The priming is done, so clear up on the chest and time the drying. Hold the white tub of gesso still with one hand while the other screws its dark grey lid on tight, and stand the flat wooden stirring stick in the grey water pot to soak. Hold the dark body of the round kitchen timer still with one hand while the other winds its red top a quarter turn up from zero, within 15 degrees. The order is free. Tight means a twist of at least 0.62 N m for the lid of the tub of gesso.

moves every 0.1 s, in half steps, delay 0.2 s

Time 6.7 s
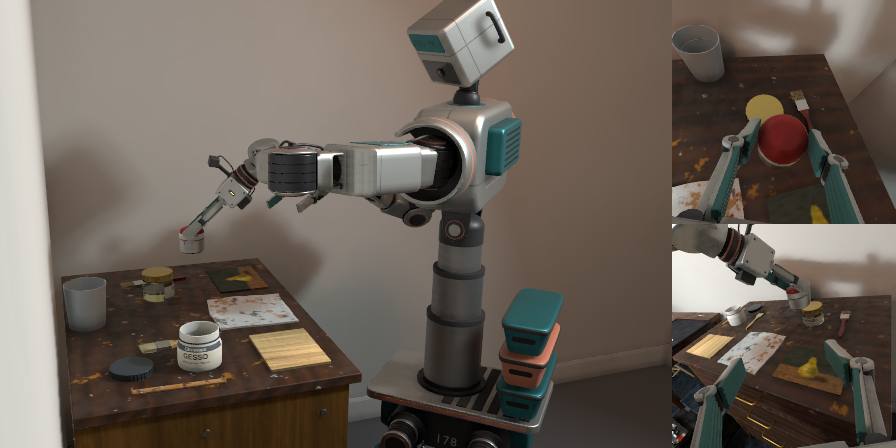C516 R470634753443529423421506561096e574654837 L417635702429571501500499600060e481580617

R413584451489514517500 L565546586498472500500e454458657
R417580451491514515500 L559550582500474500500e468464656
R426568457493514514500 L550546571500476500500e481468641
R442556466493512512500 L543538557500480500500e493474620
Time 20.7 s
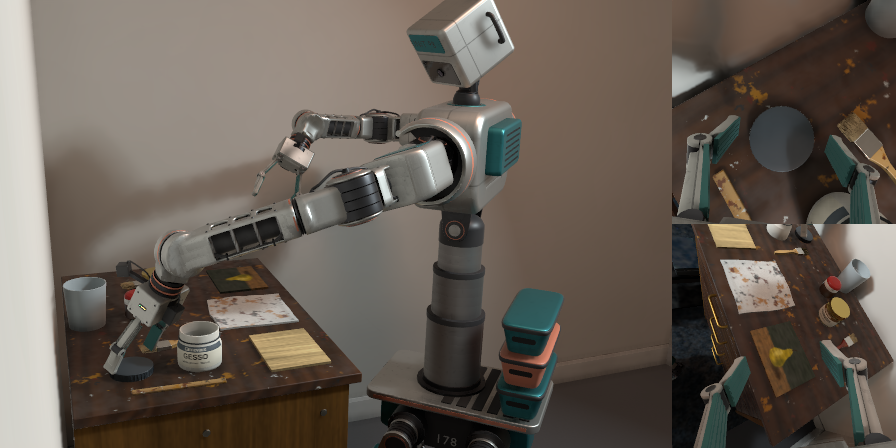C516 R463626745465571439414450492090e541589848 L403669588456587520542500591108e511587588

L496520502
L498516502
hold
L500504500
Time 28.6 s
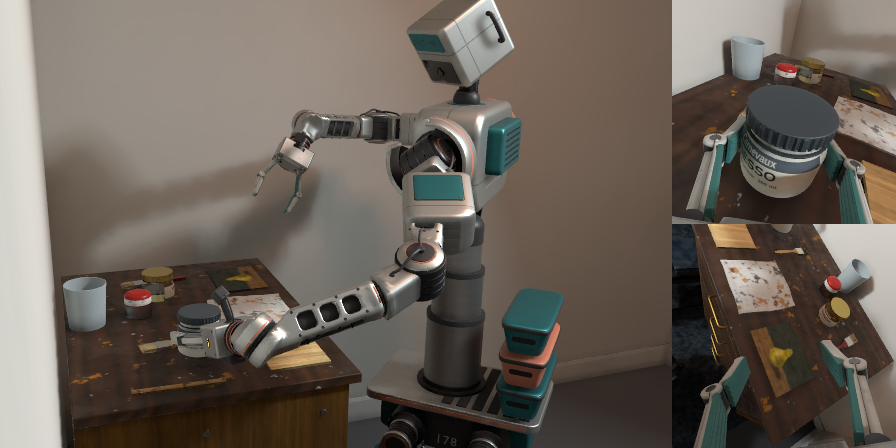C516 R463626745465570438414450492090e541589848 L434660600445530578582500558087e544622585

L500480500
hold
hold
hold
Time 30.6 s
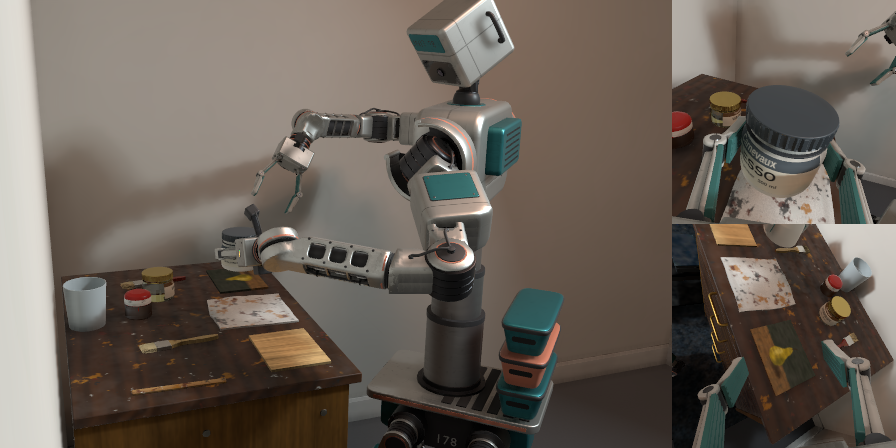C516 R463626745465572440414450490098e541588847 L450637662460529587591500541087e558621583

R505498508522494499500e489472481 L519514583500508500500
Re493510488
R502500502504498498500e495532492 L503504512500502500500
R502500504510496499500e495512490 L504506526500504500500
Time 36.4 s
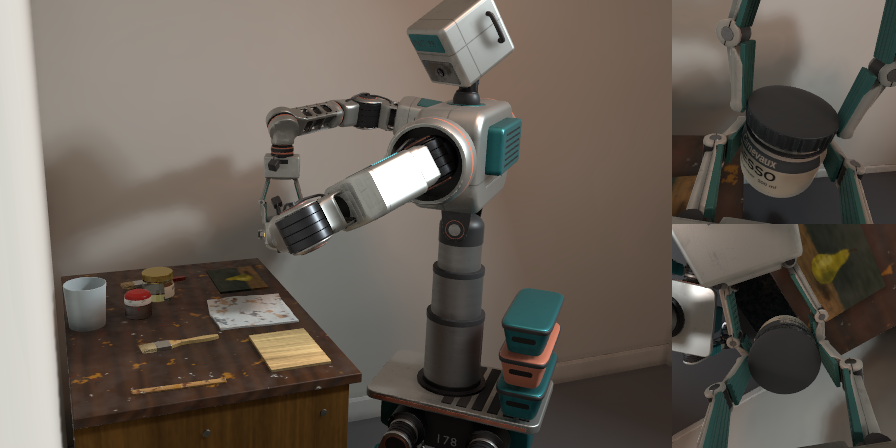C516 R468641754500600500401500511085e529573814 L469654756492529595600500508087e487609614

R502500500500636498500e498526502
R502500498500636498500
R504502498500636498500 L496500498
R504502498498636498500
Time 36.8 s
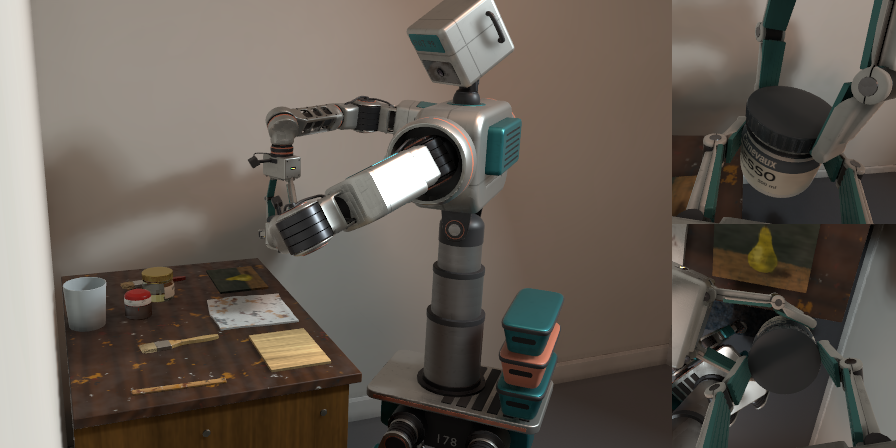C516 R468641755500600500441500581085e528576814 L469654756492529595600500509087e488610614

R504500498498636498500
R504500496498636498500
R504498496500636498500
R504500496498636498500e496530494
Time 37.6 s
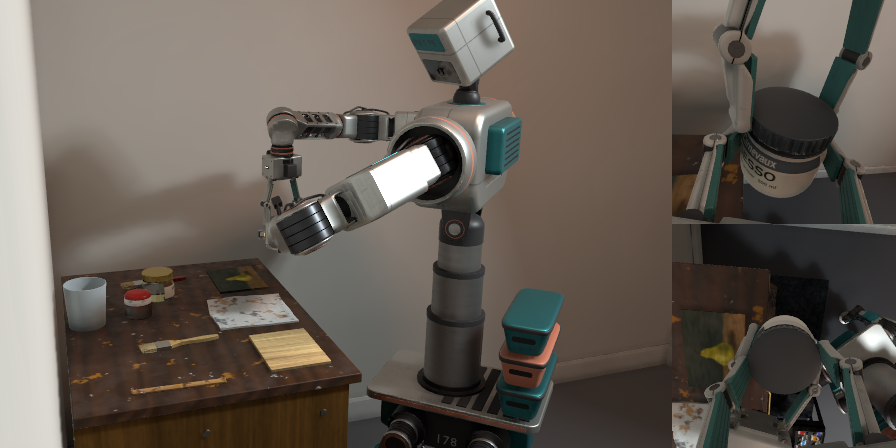C516 R468642755500600501586500551085e528585814 L469654755492529595600500509087e488609614

R502498494498632500500e500516498
R502498496498616500500e500506500
R500498496498596500500
R498496496498576500500
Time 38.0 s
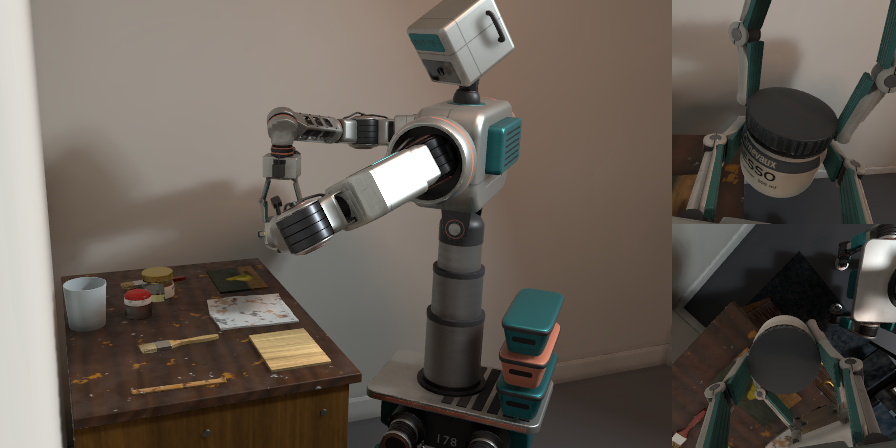C516 R469642755500600501593501463085e528589813 L468654755492529595600500509087e487609614

R498498498498562500500
R496498500498540500500
R496498502500524502500
hold
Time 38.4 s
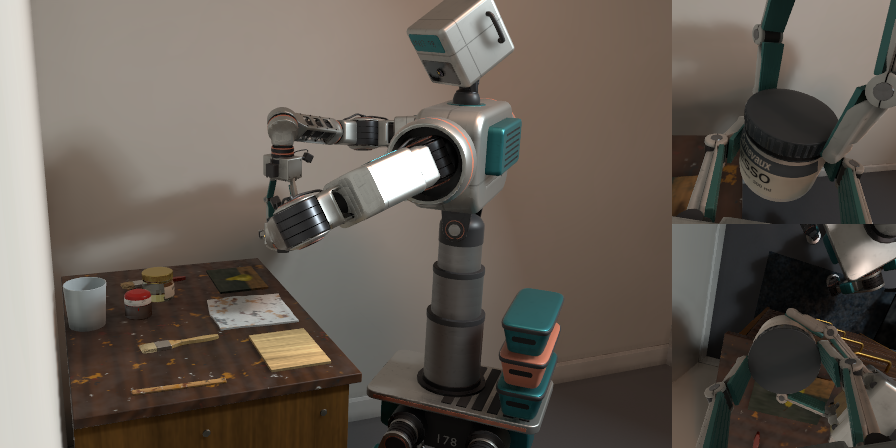C516 R469642754501600500572500430085e528589813 L469654756494529595600499507086e486606615

R496498502500510502500
R496498502
R496498502500508502521
hold
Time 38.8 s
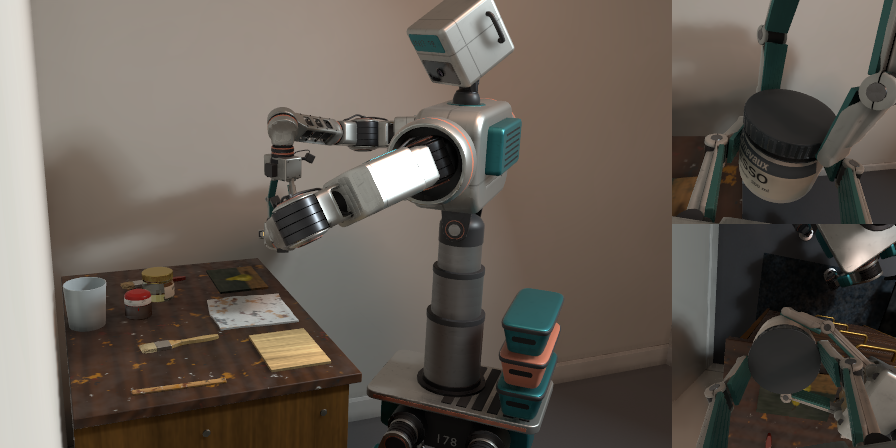C516 R469642754501600500567500425085e528590813 L469654756494529595600500507086e485606615

hold
hold
R500496500
R500478502
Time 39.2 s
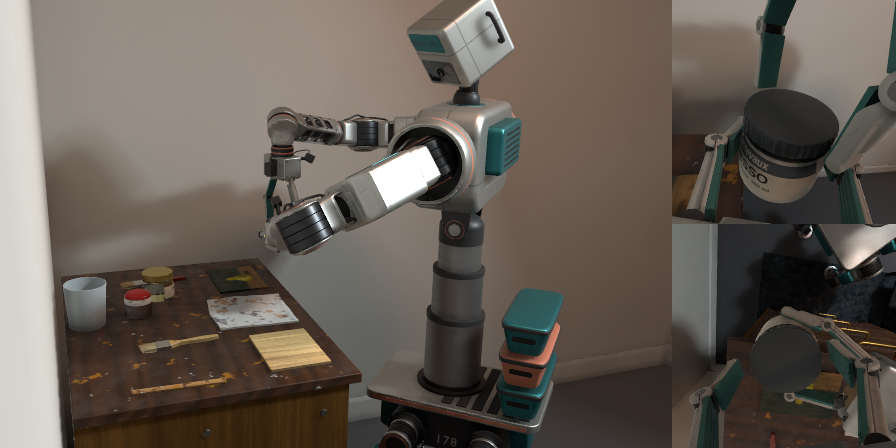C516 R469642755500600500565500424106e528590813 L468654756491529595600500509086e488610614

R502458504500500504500 L498498498
R505442510497500510500 L495498478500498500500
R509438519497500520500 L489500453500496500500
R510446531496500530500 L483500423500492500500e533462446
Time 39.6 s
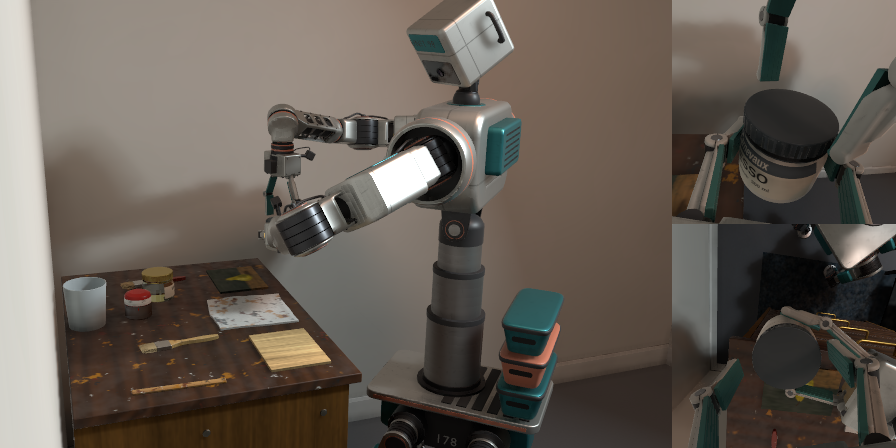C516 R469637755498600500564501423106e528587815 L468654755491529595600500509086e488609613

R514456537494500538500 L478502402500490500500e546456433
R517468543493500542500 L477502386500490500500e559456427
R517472545491500544500 L475504380500490500500
R517474545493500544500 L474506376500490500500
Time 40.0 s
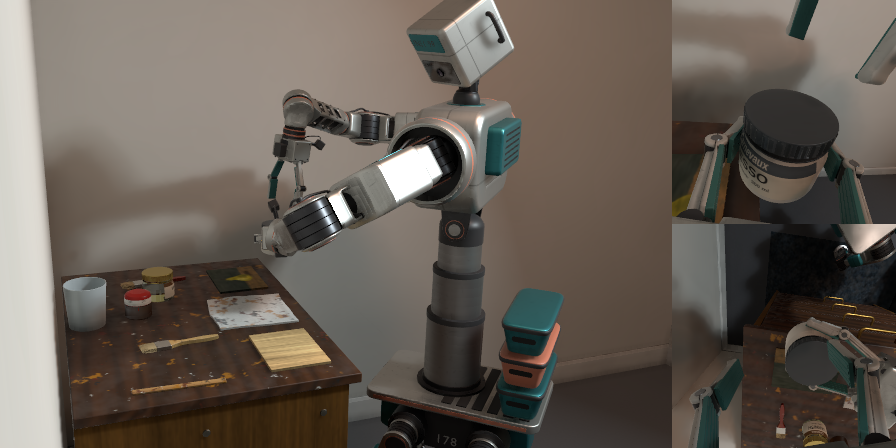C516 R470629759483599498563509423106e531587825 L465654744487529595599500514086e493604606

R517474545493500544500 L472504374500488500500
R517474543493500544500 L472504374500488500500
R517476543493500542500 L472504374500488500500
R516480537494500536500 L472504374500488500500
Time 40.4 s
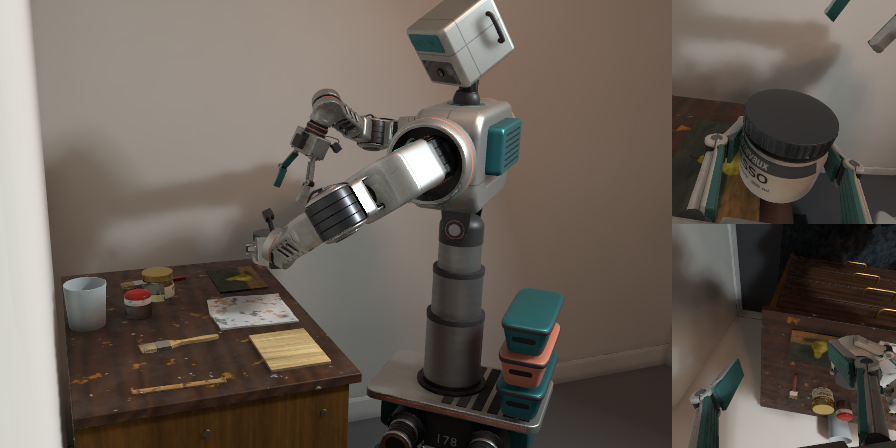C516 R474623768454588492558524422106e541596845 L460655719480529594598500521086e508594591

R512482527496500528500e537520544 L470504374500488500500
R507490514497500516500e524506530 L470504374500488500500
Re511498515 L470504374500488500500
R500500502500500502500 L470502374500488500500e548470477
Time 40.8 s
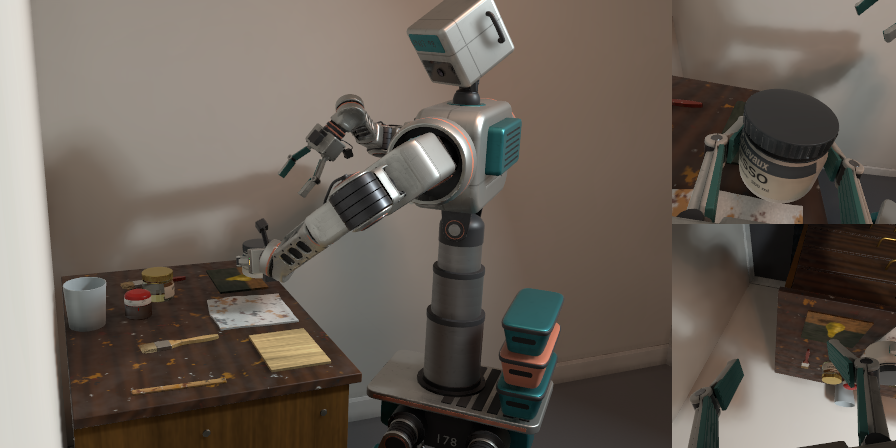C516 R476620774436576489552533421106e548601854 L456656697473529592596500528086e518586585

L472504374500486500500
L472502374500486500500
L472504374500488500500
L472504374500488500500
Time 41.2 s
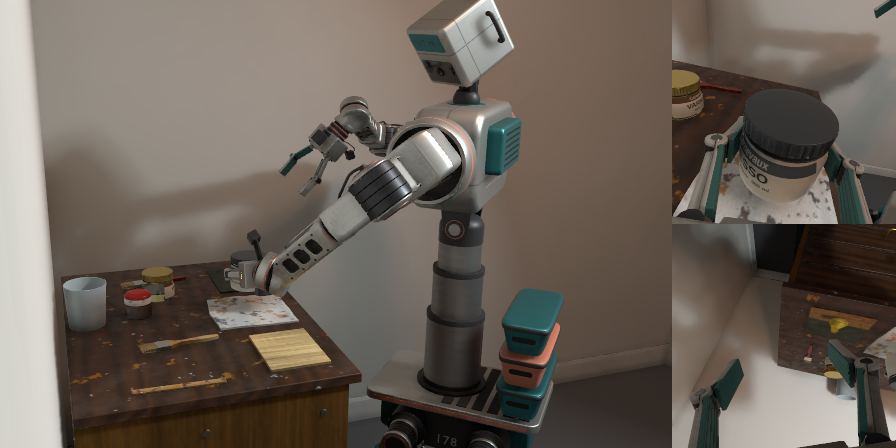C516 R476620775435575489552533421106e548601855 L451657675466529589593500536086e526580581

L472504376500488500500
L472502374500486500500
L472502374500488502500
L472504374500488502500
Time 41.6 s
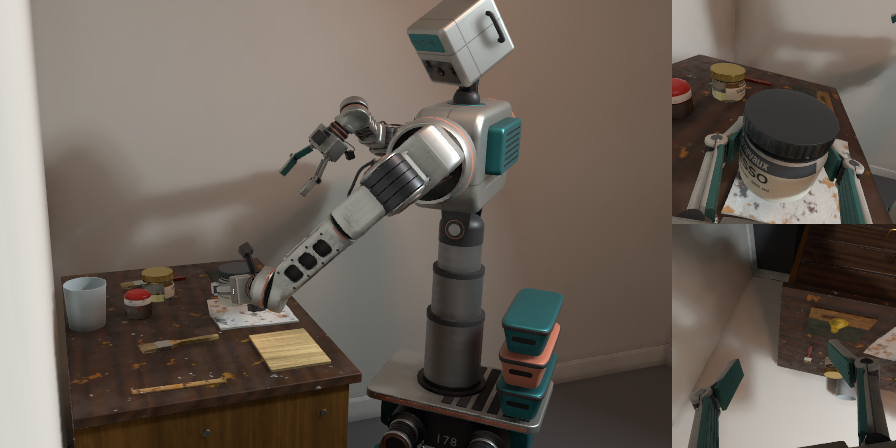C516 R476620774435575489552533421106e548601855 L446658652460529587591499542086e530578580

L470504376500488500500
L470504376500486500500
L472504376500486500500
L471506378500486500500
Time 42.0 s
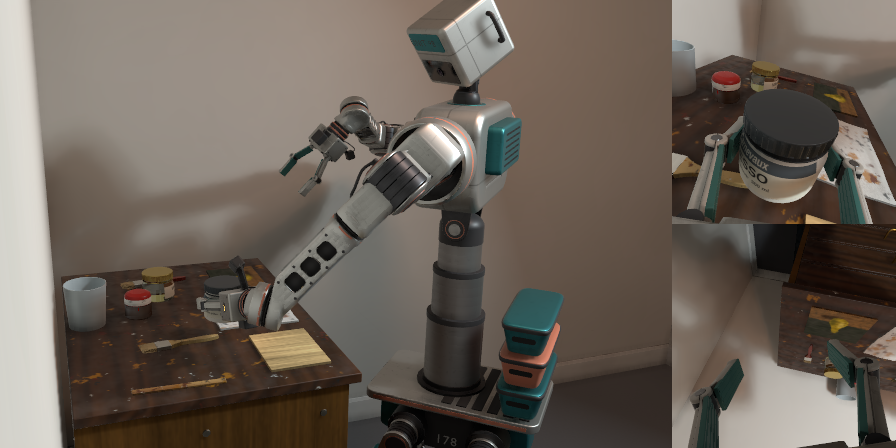C516 R476620775435575489552533421106e548601855 L441658633454529584588500548086e530578580

L473510384498488500500
L478522404498490500500
L483534425498492500500
L489546455500494500500
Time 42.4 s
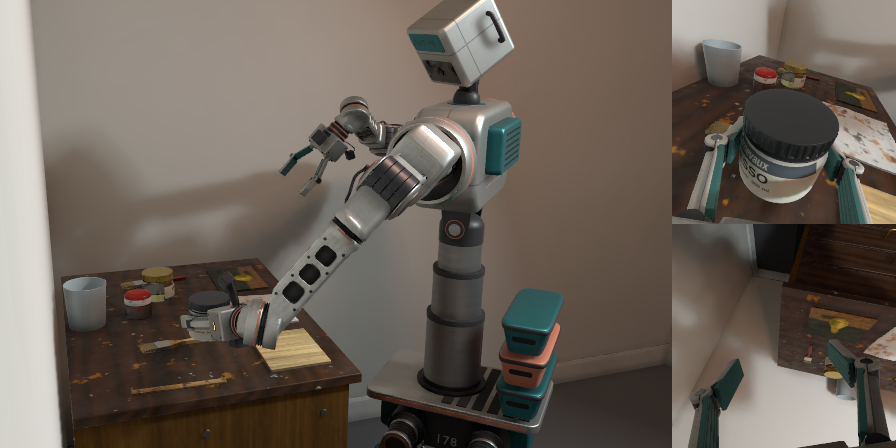C516 R476620774435575489552533421106e548601855 L437659611448529580584500554086e526581581

L493550478
L497542492
L498530498
L500516500
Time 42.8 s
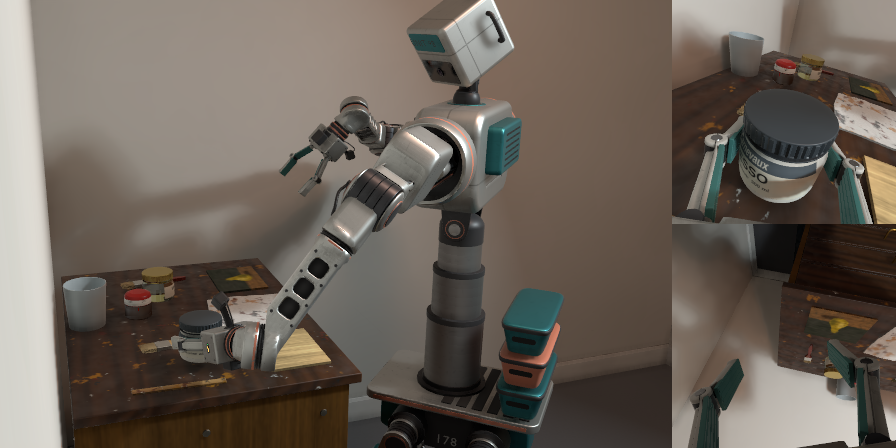C516 R476620774435575489552533421106e548601855 L435666601446529579582500557086e519588584

hold
hold
hold
L500500500500500500528
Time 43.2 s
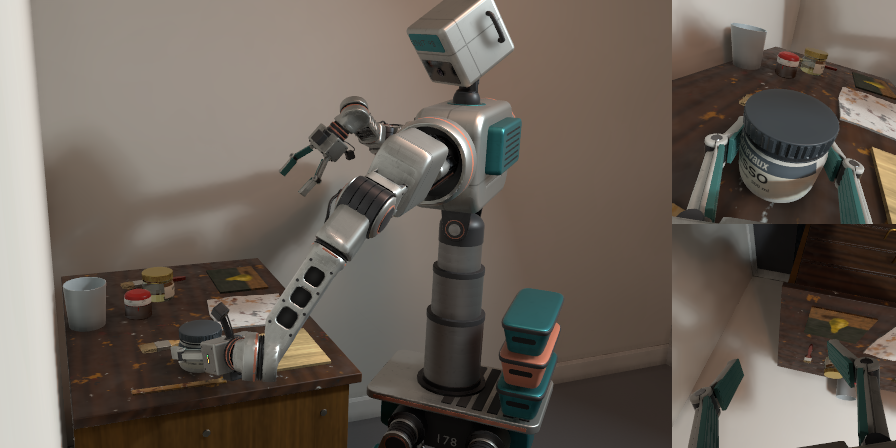C516 R476620774435575489552533421106e548601855 L434671600445529578582500558086e517591586

hold
hold
hold
hold
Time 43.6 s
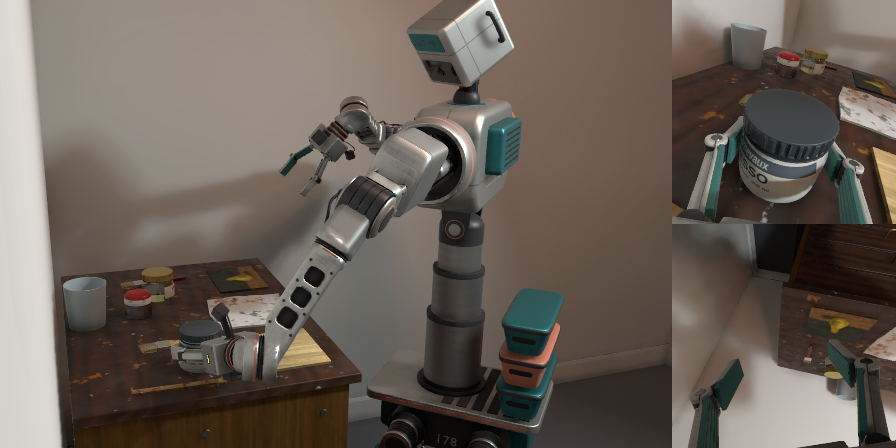C516 R476620775435575489552533421106e548601855 L434671600445529578582500558087e517591586

hold
L502498498500500500495
L513488483
L524476465500500500483
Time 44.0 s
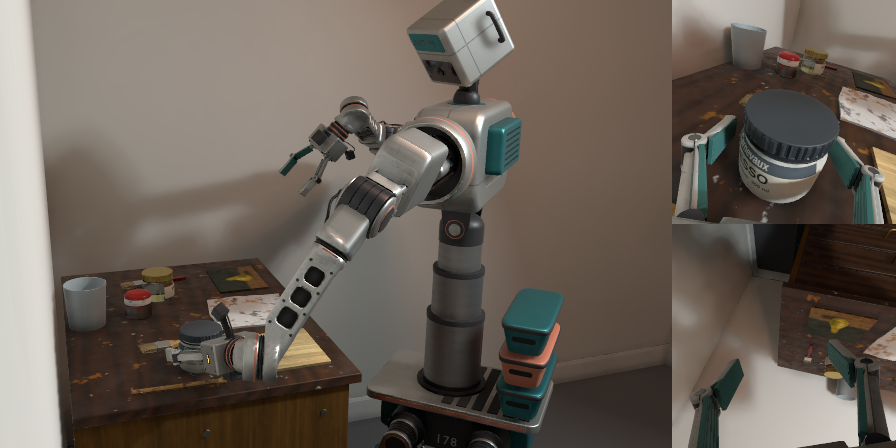C516 R476620775435575489552533421106e548601855 L434670600445529578582500558114e517591586

L537462446500498500500
L542450436498494498490
L536438442498488492500
L525432453497480488494
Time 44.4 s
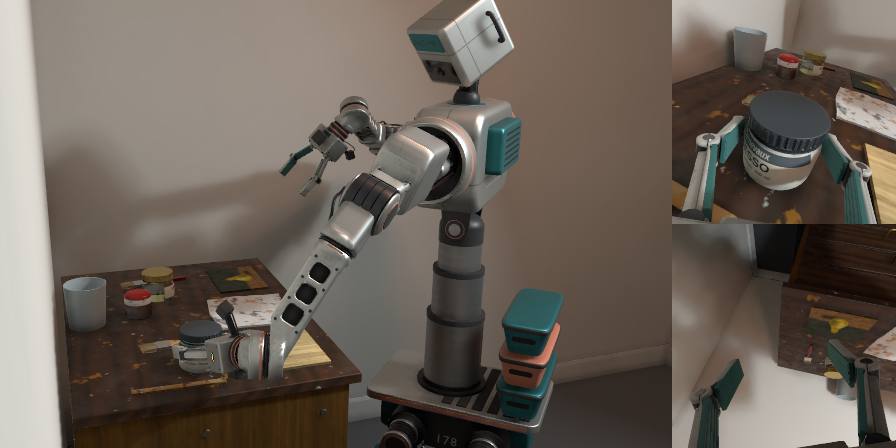C516 R476620775435575489552533421106e548601855 L438667595445530578582500558097e519588584

L510432471495474482500
L497432482493468480493
L483440485491464477500
L471452482492462475493
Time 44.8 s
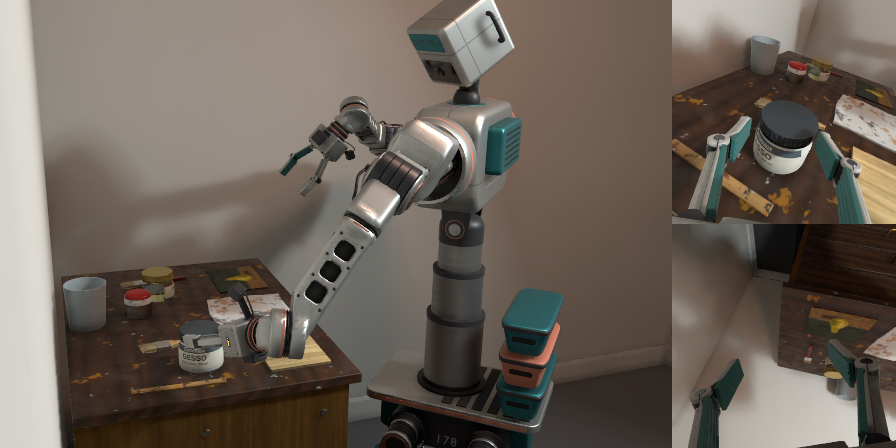C516 R476620775435575489552533421106e548601855 L443656586439535571575496566082e530576580

L455470475492462475500
L444484470492462475493
L436496466492462475500
L434498462491462477493
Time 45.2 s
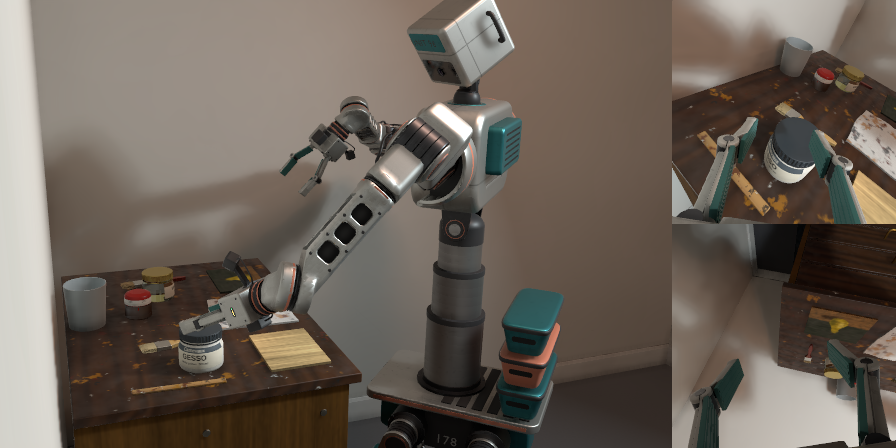C516 R476620775435575489552533421106e548601855 L437647583430549552554489583064e539560581

L432502462491462477500
L432502462491462477494
L436508464492460475500
L444514466492460475500
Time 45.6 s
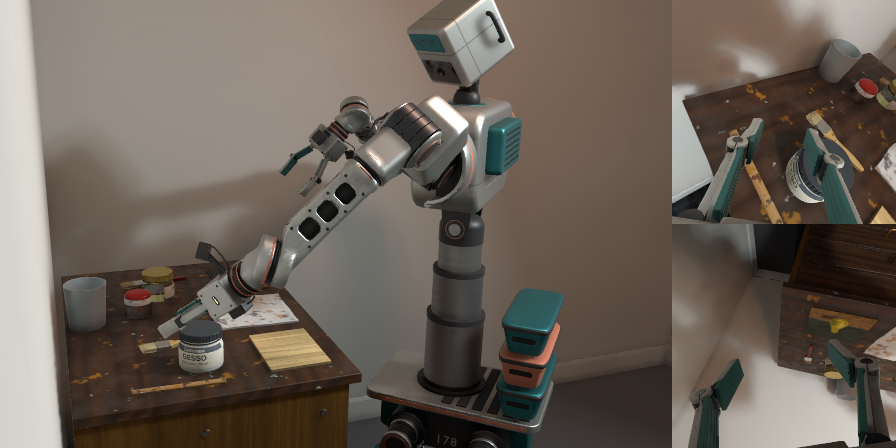C516 R476620775435575489552534421106e548601855 L427646577428560535535487593054e534556583

L456528473490460475500
L467542480489462477500
L481560487491462477500
L491570491491462477497
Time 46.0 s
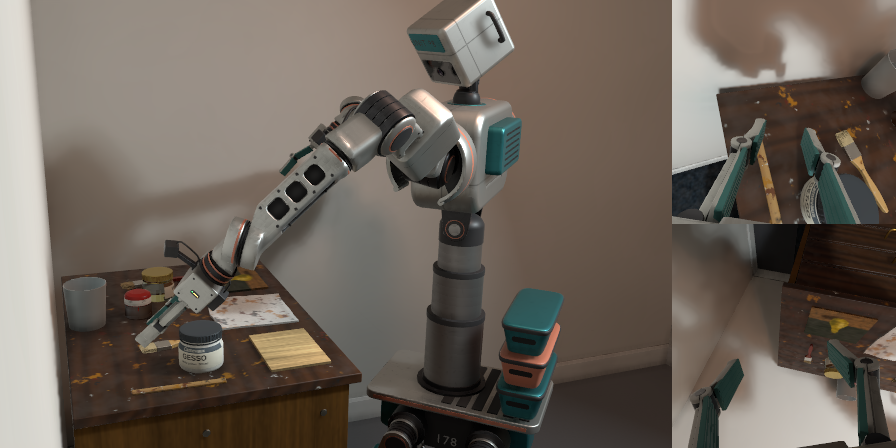C516 R476620775435575489552534421106e548601855 L416650570433573513507489599048e519550591

L496572494491462477500
L496572496491464477500
L498562498493468480500
L498552498495476484500
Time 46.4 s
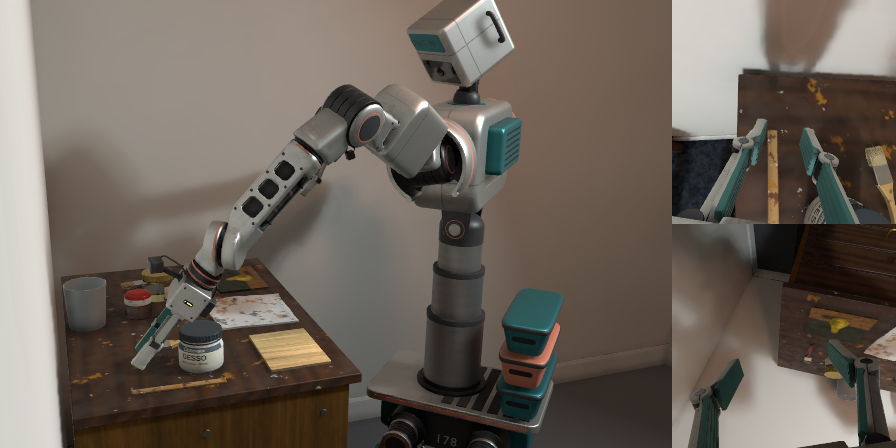C516 R476620775435575489552534421106e548600855 L414661568443582495483495598045e504550602

L500530500497486492500
hold
L502502500498498498500
L500500500
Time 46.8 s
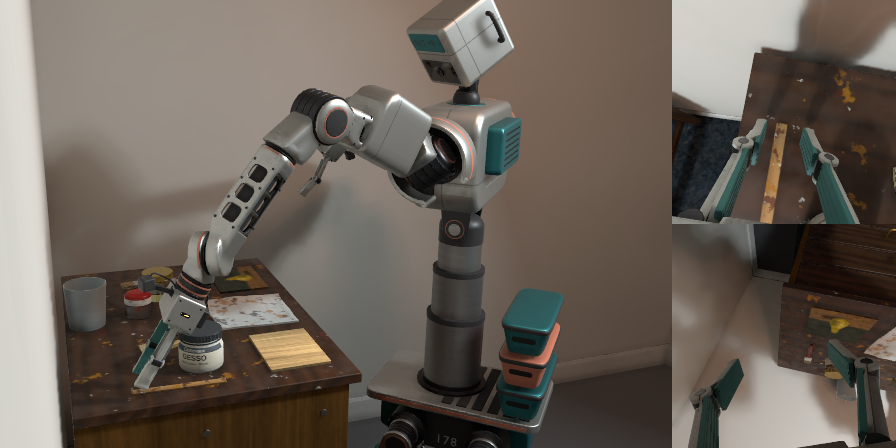C516 R476620775435575489552534421106e548601855 L414669568452586486470499595045e495552609

hold
R500500500
hold
L500506498
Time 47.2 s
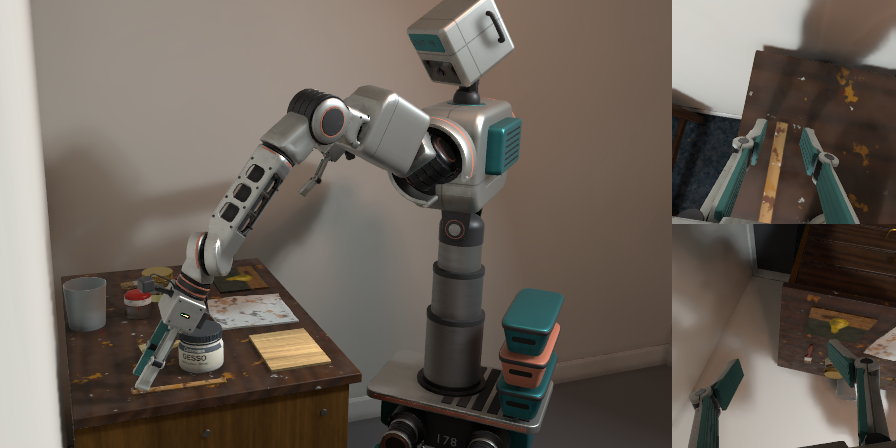C516 R476620775435575489552533421106e548601855 L414670568453587485469500595045e493552610

L498512498
L496516498
L496516498
L496514498
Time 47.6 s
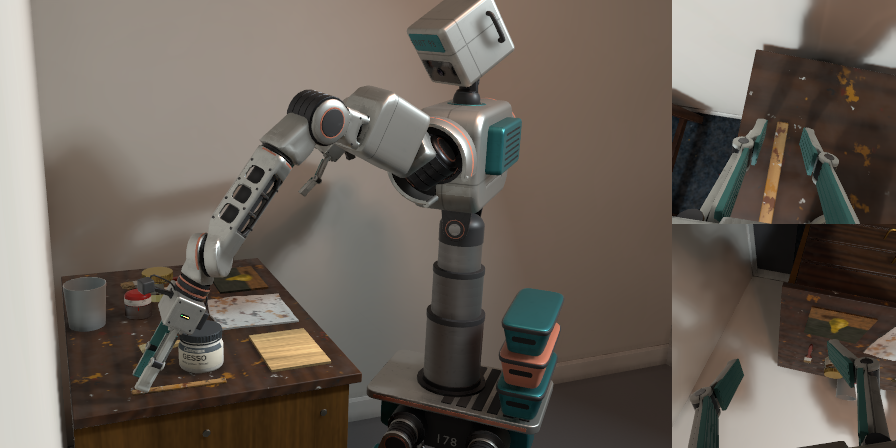C516 R476620775435575489552533421106e548601855 L414671568453587485469500595045e493553610

L498514498
hold
hold
L500502500500498502490
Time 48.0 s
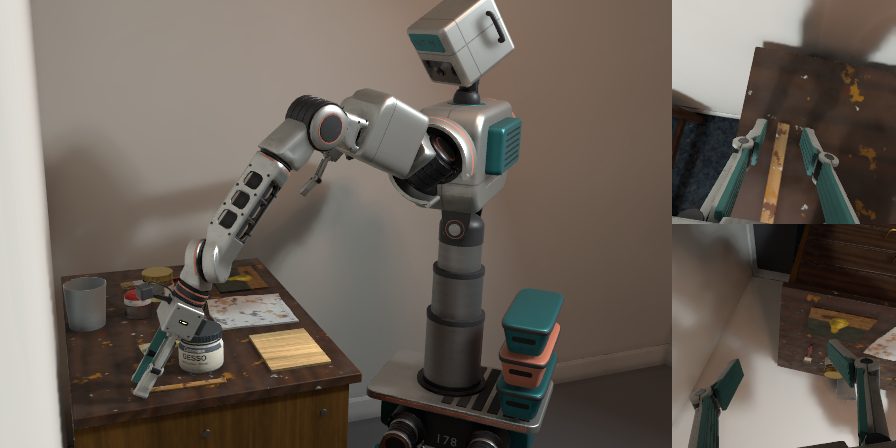C516 R476620775435575489552533421106e548601855 L413674568453587485469500595045e493555609

L500502500500498500490
L500502500500500500490
hold
L500502500500500500490
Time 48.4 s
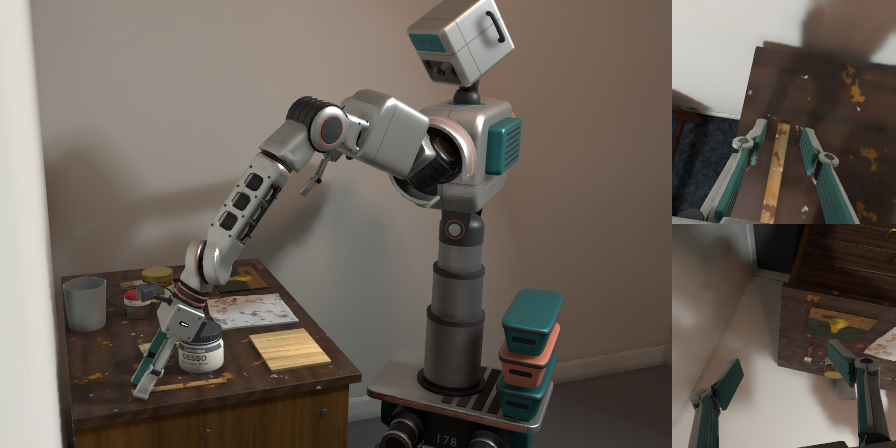C516 R476619775435575489552533421106e548601855 L413674567452587484469500595044e493555609

L500502500500500500490
L500500500500500500476
hold
hold
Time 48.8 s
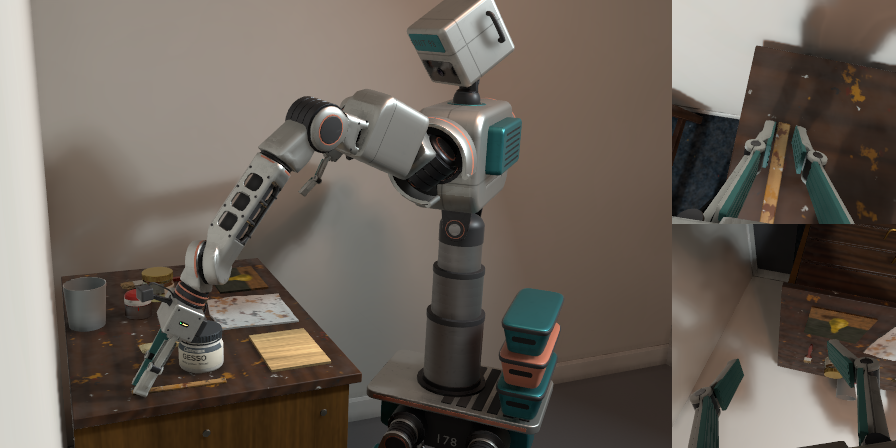C516 R476620775435575489552533421106e548601855 L413674568453587484469500595024e493555609

hold
L498496500
L498476500500504506500
L496450502499506512500
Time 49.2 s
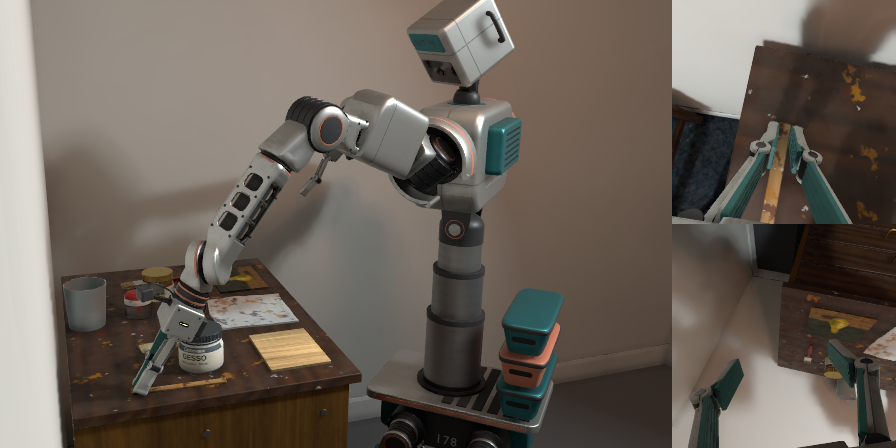C516 R476620775435575489552533421106e548601855 L413674568453587485469500595015e493555609

L496420508499512518500
L491396513497514524500
L485384523496516526500
L478378531496518528500
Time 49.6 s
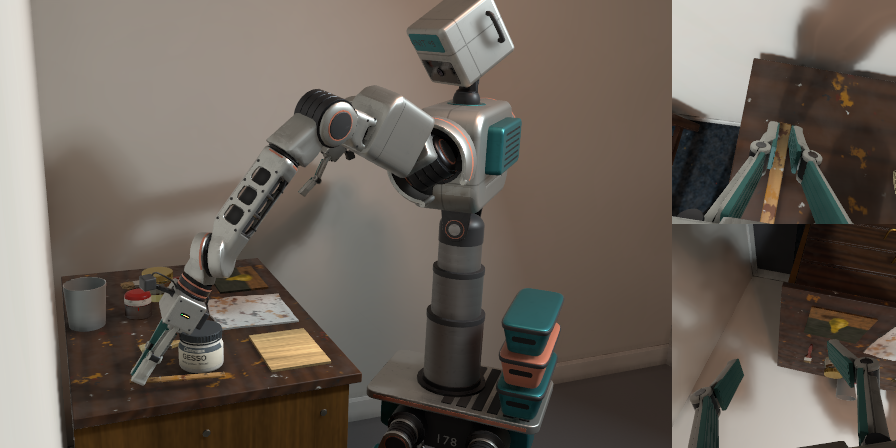C516 R476619775435575489552533421106e548601855 L412664568445583486474499596015e502548603

L474378536496518530500
L471380542498518530500
L467390552498518530500
L458402564498518530500
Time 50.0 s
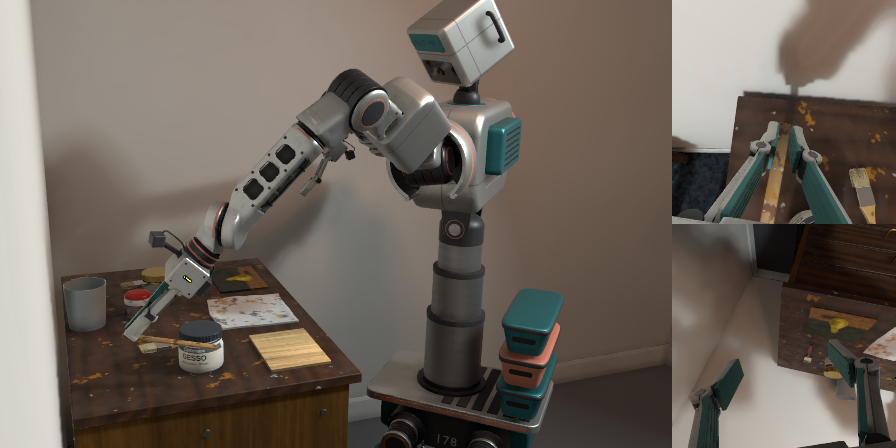C516 R476620775435575489552533421106e548601855 L409643574431572490484498599015e518541597

L449420579496520530500
L442434591496520530500
L436444598496518530500
L433448604498518530500e498570468
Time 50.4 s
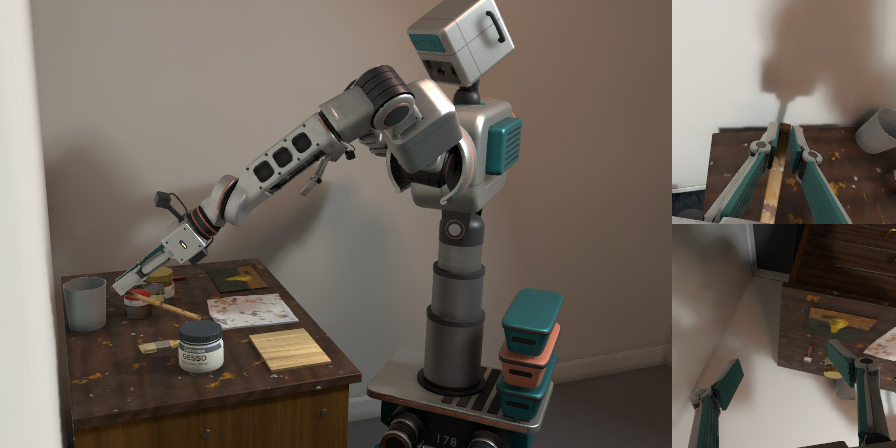C516 R476620775435575489552533421106e548601855 L402627584420560497494498600015e524541593

L433450606498518532500e490580469
L433452608498520532500e482586475
L433452606496520532500e471588482
L433450608496518532500
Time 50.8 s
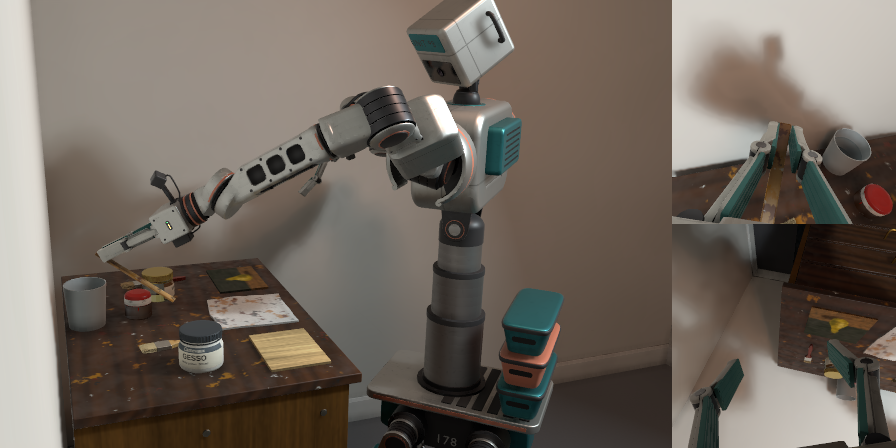C516 R476620775435575489552533421106e548601855 L391618601411545505506500600015e524551589

L433450608498518532500
L435452604498518530500
L447462583499516524500e460610506
L460472560499510518500e474616506
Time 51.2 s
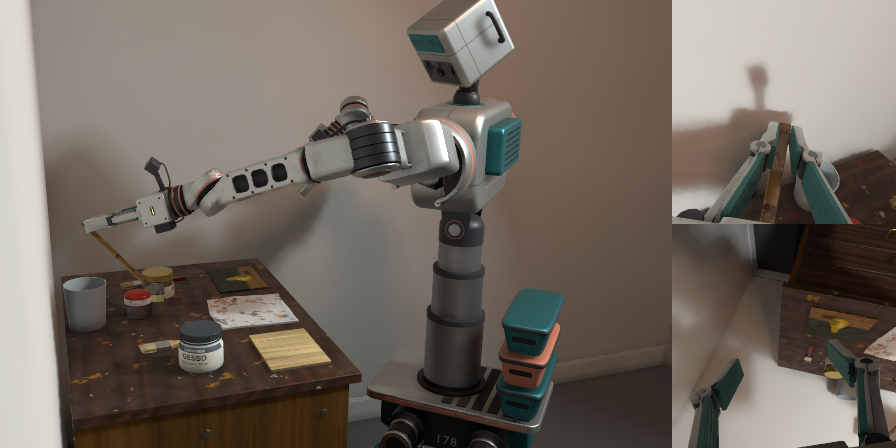C516 R476619775435575489552534421106e548601855 L379609620405528515517505599015e518566587

L471480542499508514500e477616509
L476482539499506514500e479604515
L473482542499508514500e475590522
L464488558497510518500
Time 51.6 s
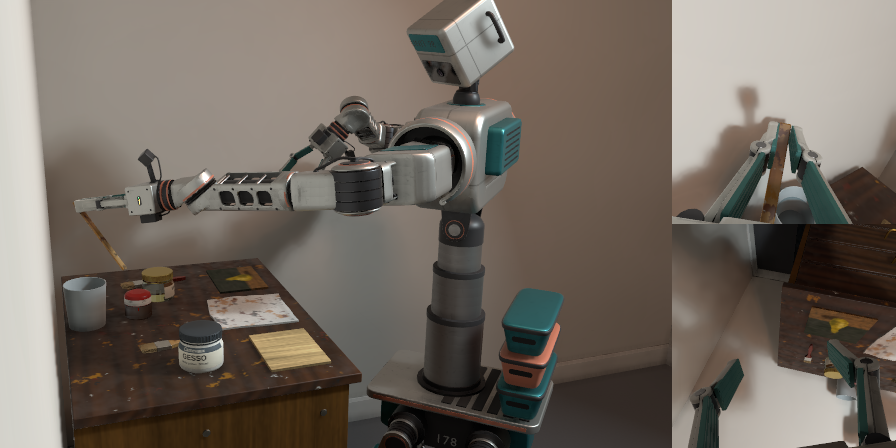C516 R476619774435575489552534421106e548601855 L370603633404516522523508597015e511589588

L453494575497514522500
L447514585496516528500
L449534585498518528500
L458552572498516526500
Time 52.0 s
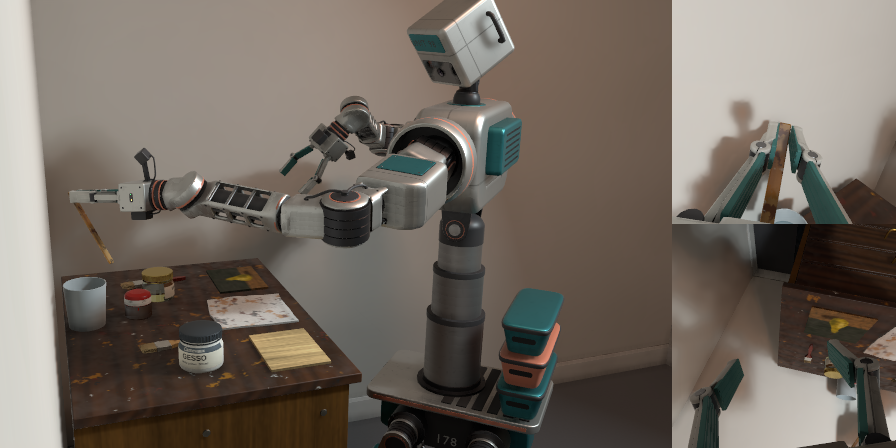C516 R477619775435575489552534421106e548600855 L365601642404508527528512595015e506600593

L469554554499512522500
L482540533
L491520515500504506500
hold
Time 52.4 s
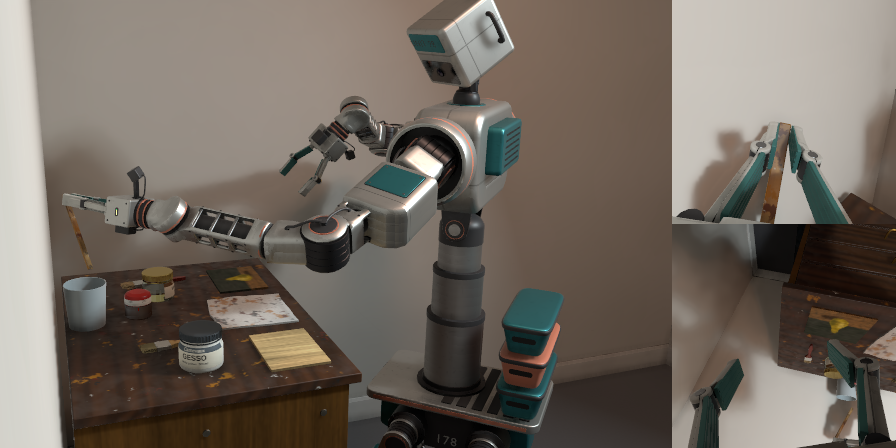C516 R476620775435575489552534421106e548600855 L357608655407493537535518592015e498616606

hold
hold
L500522500
L500544500
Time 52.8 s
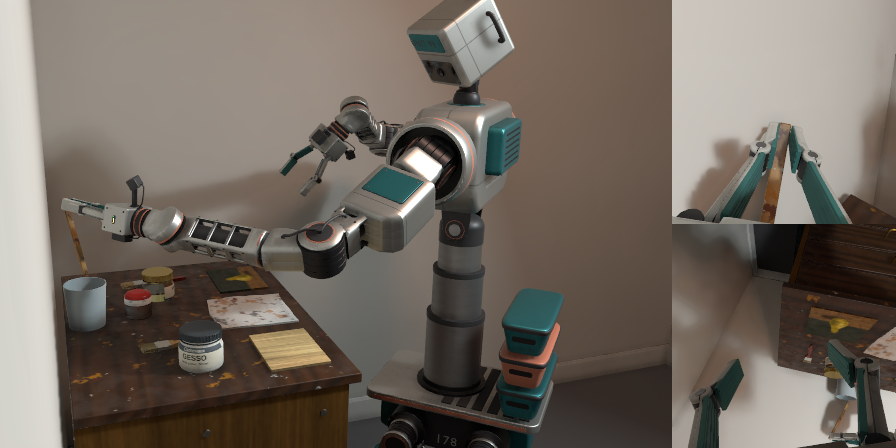C516 R476619775435575489552533421106e548600855 L356611657408491538536520591015e497619608

L500570500
L500586500
L500594500
L500592500
